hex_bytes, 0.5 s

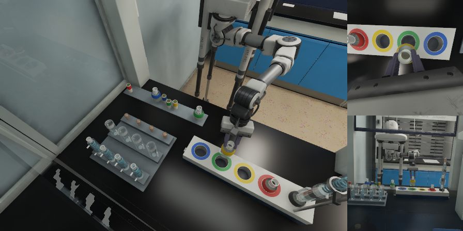R 204 663 310, -9 94 -33, -97 0 26, 28. Base. Camera 862, -4 82 57, 100 4 0

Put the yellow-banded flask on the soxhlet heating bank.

A0B44694F84680A790C6C800800800
